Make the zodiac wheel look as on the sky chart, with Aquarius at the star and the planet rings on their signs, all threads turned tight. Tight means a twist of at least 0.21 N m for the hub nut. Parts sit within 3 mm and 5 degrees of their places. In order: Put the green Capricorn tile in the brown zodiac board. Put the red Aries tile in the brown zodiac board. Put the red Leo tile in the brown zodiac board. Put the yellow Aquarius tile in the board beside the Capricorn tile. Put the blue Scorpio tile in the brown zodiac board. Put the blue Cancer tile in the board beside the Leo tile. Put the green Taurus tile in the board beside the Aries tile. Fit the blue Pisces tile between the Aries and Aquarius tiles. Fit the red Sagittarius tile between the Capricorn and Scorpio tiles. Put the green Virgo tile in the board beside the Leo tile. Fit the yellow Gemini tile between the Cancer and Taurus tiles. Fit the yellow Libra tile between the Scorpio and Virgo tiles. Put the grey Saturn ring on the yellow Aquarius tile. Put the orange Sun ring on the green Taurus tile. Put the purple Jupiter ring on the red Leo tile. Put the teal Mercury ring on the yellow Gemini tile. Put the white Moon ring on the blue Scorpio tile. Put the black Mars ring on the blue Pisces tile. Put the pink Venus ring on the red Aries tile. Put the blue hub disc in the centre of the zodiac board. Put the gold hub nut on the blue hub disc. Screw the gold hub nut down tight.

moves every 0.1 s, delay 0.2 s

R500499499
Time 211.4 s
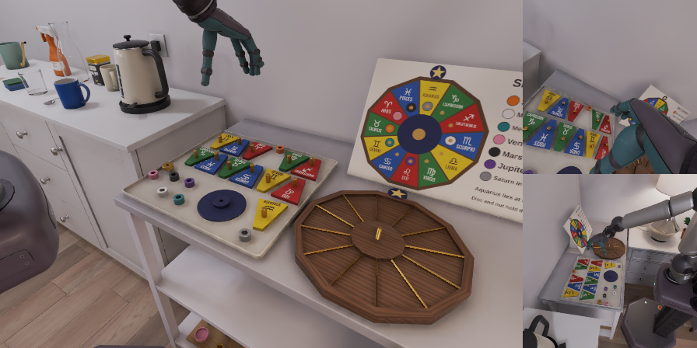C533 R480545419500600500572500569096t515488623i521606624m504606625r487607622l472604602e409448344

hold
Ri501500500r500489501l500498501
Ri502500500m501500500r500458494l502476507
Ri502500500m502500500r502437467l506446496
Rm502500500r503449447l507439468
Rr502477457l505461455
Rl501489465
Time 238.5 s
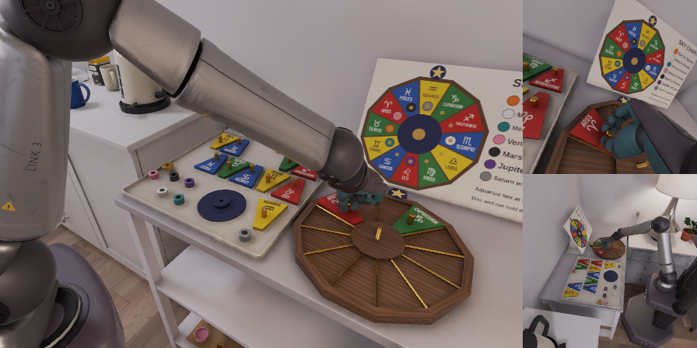C533 R543603377496598519578492562004t515536624i524555625m507555625r490542560l478541555e457504327

R498502502494500496500
hold
hold
hold
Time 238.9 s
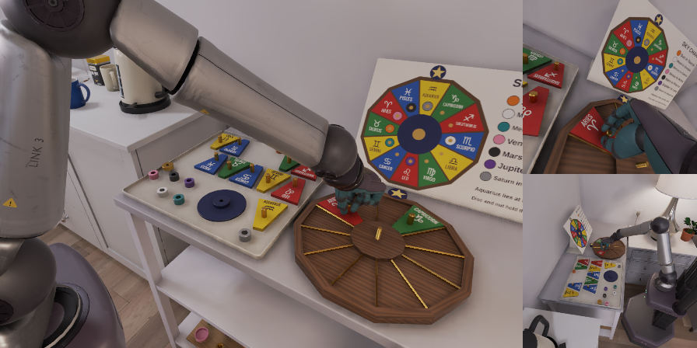C533 R543605377500599511578493563004t516536624i524555625m507555625r490542560l478541555e455504330

hold
hold
R499500500t500503499i499498499m500498499
Rt500501500i500499500m500499500
R499499499t500499500i500501500m500501500
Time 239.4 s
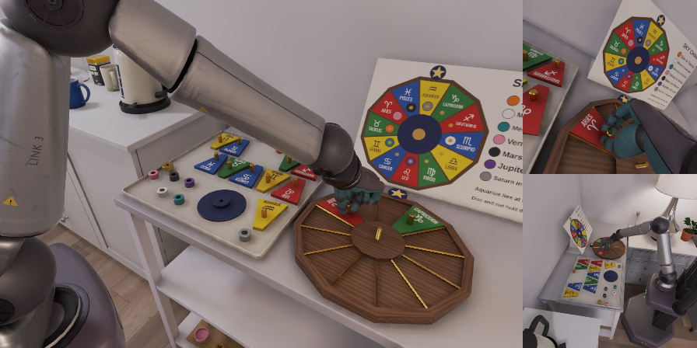C533 R543605378501599510578493563004t516536624i524555625m507555625r490542560l478541555e455504330

R499496499t500497500i500503500m500503500
R499491499t500495500i500505500m500505500
R499485500499500500500t500491500i501512500m500512500r500500502l500500502
R498481502499501500500t500493500i500509500l501498503
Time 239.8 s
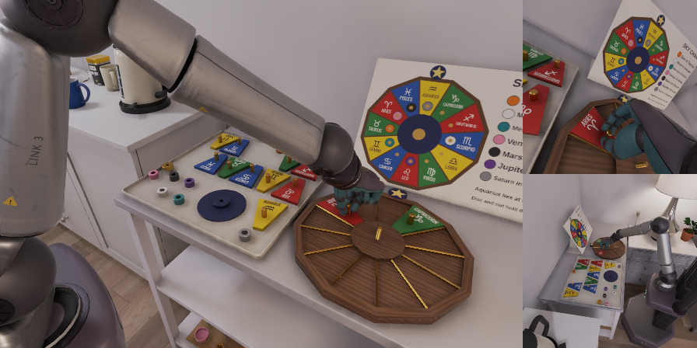C533 R543604377501599510578493563009t515534624i524558625m507558626r490542560l478541555e455504330

R495479505499504500500m500506500r500500502
R485479515498510500500i499501500r500500502l501499503
R476481525497517501500r500500502l500500502
R469485534497523501500r500500502e455494537
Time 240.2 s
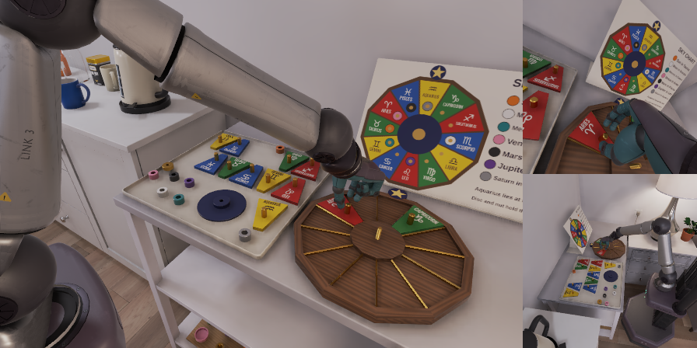C533 R542599378501600509579494561026t515527624i524568625m507568626r490541563l479539558e452502332

R467488538497526501500m500499500e452498543
R465492540497527501500r500499501e451504547
R463495543496529501500r500499501e450510552
R462499544496530501500e450518555
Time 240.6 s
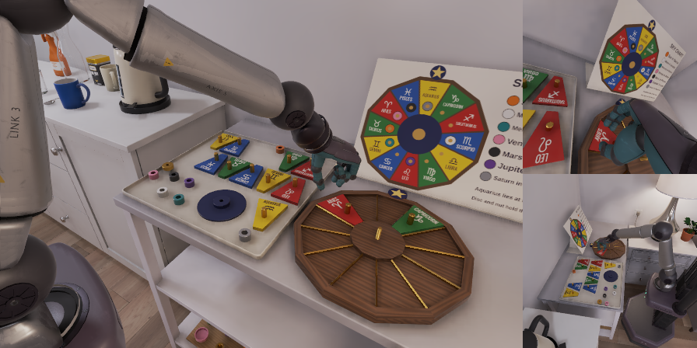C533 R533595389500600506591497541026t515526624i524567626m507567626r490541565l479539559e439500342

R465502541496529500500e455523553
R470506535496525500500
R479508524497518500500
R487510514
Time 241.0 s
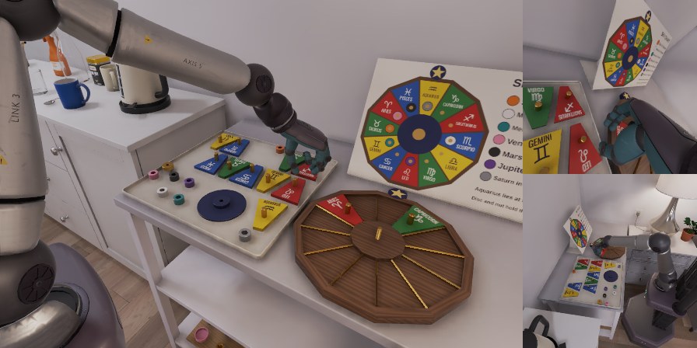C533 R520595404500600501600500507026t515526624i524567626m507567626r490540566l479539559e421506362

R494508505
R498504501500502500500
R499502500
hold
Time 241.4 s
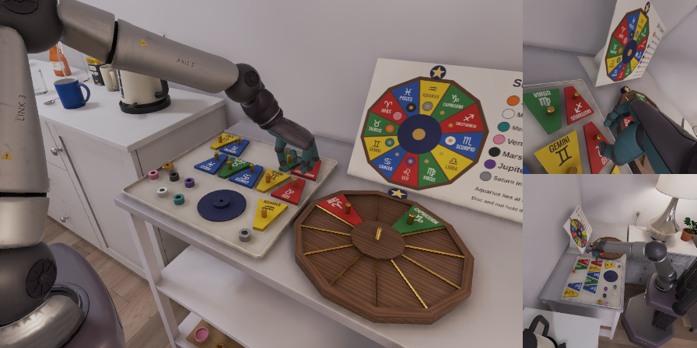C533 R517598407500600500600500498026t515526624i524567626m507567626r490540566l479539559e418509367

hold
R500501499t500501500i500498500m500498500
R500507499t500505500i500495500m500494500
R500515498501500501500i500495500
R500521498t500504500i500494500m500494500
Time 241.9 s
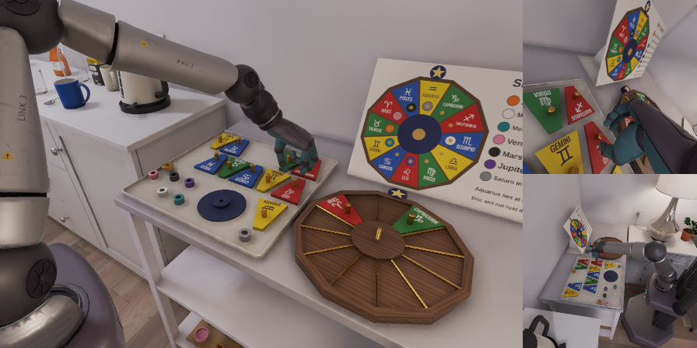C533 R517598407500600499600500498025t515526624i524567626m507567626r490540566l479539559e418510368

R501522498t500504500i500494500m500494500
R501519498t500504500i500494500m500494500
R500514499t499504500i500494500m500494500
Rt499504500i500494500m500494500
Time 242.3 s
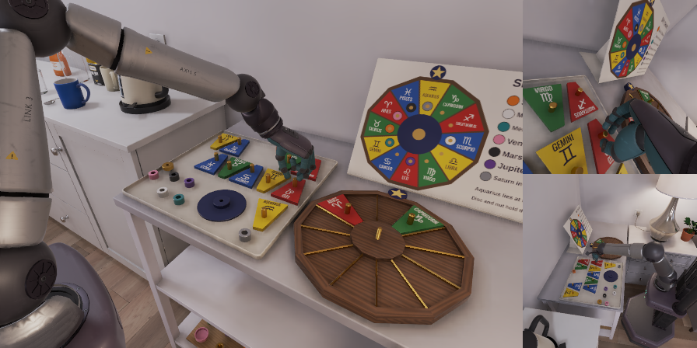C533 R517604407499600500600501498013t516532624i524560626m507559626r490540566l479539559e419511370

Rt500501500i500496500m499497500
R500501499t501505498i499498498m499498498r500500499l500500499
Rt501506498i499498498r500500497l501500497
Rt501508498i499496498m500497498
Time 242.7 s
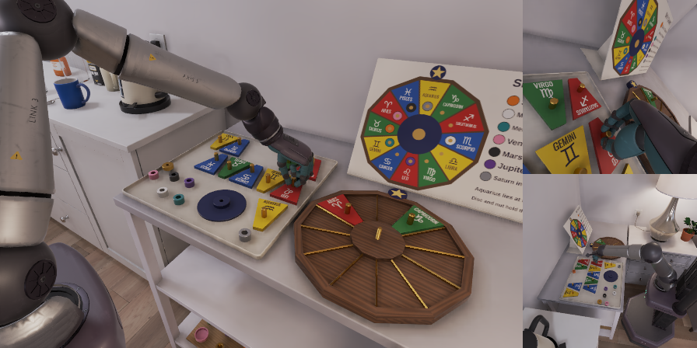C533 R517607407499600500600501498005t515534625i524555626m507553626r490540566l479539559e420513371

Rt501505499m500497500r500500497
Rr500501498l500501498
Rr500501498
Rt501506499m500499499
